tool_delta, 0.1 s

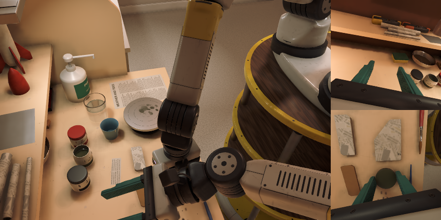R 32 689 399, 0 100 0, 92 0 40, 52. L -114 556 253, -90 42 -9, -10 0 100, 62. Camera 706, 1 71 70, 100 -1 0

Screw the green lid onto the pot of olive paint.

R504498483500500493494 L500500500
